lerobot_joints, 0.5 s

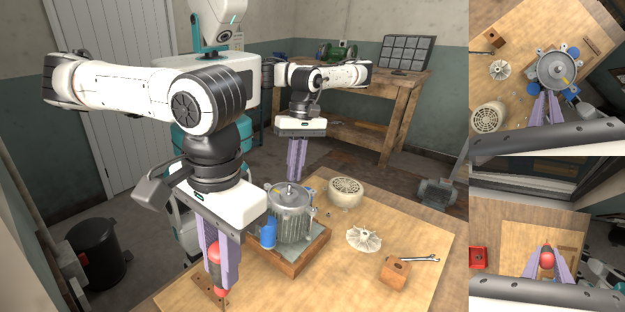R joints 117 33 -117 59 -65 92 101, 580 -302 260, 0 0 -100, -98 -17 0, 28. L joints 94 33 -84 118 91 -85 -118, 394 54 187, 12 -17 -98, -40 -91 11, 9. Torso joints 389. Base. Camera 806 -425 597, -72 49 -49, 57 82 -2
{"right_j1.pos": 116.9, "right_j2.pos": 32.9, "right_j3.pos": -116.5, "right_j4.pos": 59.0, "right_j5.pos": -65.2, "right_j6.pos": 92.4, "right_j7.pos": 101.5, "right_grip.pos": 22, "left_j1.pos": 94.5, "left_j2.pos": 33.1, "left_j3.pos": -83.9, "left_j4.pos": 117.9, "left_j5.pos": 91.4, "left_j6.pos": -85.3, "left_j7.pos": -118.0, "left_grip.pos": 7, "t1.pos": 389.2, "forward.pos": 0.0, "left.pos": 0.0, "turn_left.pos": 0.0}

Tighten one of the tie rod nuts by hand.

{"right_j1.pos": 116.8, "right_j2.pos": 32.8, "right_j3.pos": -116.5, "right_j4.pos": 58.9, "right_j5.pos": -65.2, "right_j6.pos": 92.4, "right_j7.pos": 101.4, "right_grip.pos": 0, "left_j1.pos": 93.4, "left_j2.pos": 33.2, "left_j3.pos": -82.9, "left_j4.pos": 117.9, "left_j5.pos": 90.7, "left_j6.pos": -85.9, "left_j7.pos": -152.2, "left_grip.pos": 6, "t1.pos": 389.0, "forward.pos": 0.0, "left.pos": -0.1, "turn_left.pos": 0.0}
